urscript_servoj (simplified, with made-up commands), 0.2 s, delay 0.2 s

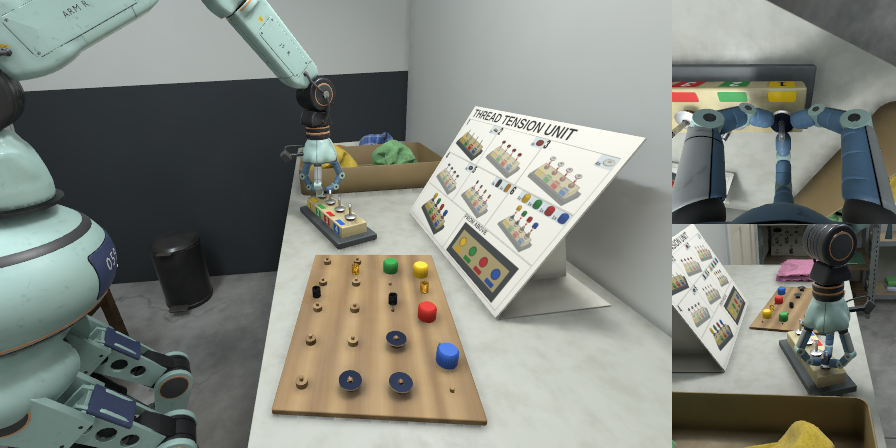R joints -9 47 84 -2 42 -49, 550 90 818, 0 0 -100, 51 86 0, 21, tips 0 -21 132, 15 8 132, -16 8 132. Torso joints 272. Camera 237 -686 1118, 37 83 -43, 90 -43 -5
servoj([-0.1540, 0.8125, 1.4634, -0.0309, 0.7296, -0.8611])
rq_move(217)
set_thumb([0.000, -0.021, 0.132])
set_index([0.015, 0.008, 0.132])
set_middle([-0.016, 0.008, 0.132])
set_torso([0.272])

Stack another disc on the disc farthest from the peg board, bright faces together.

servoj([-0.1541, 0.7999, 1.4674, -0.0300, 0.7375, -0.8618])
rq_move(199)
set_thumb([0.000, -0.027, 0.132])
set_index([0.020, 0.011, 0.132])
set_middle([-0.021, 0.011, 0.132])
